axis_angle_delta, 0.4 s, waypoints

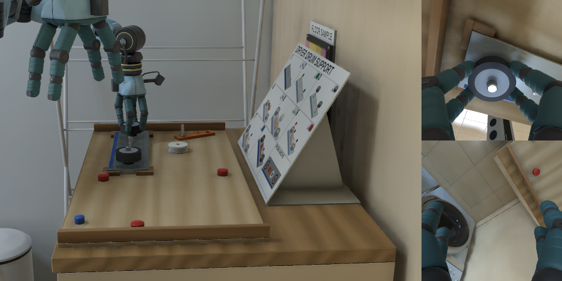R 570 -20 305, 0 0 -100, 0 100 0, 112, tips 19 -66 131, 19 66 131, -19 66 131, -19 -66 131. L 201 582 49, 0 0 -100, 82 -57 0, 37, tips 19 27 130, 19 -27 130, -19 -28 131, -19 28 130. Base. Camera 1146 -657 473, -47 83 -29, 87 50 1

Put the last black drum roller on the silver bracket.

right position: 0.0 0.0 0.0; rotation: 0.64 0.77 0.07 0.1; index: 0.0 0.0 0.0; middle: 0.0 0.0 0.0
left position: 0.0 0.0 0.0; gripper: 4.6; thumb: 0.0 0.5 0.0; index: 0.0 -0.5 0.1; middle: 0.0 -0.5 0.0; ring: 0.0 0.6 0.0
base: 0.0 0.0 0.0
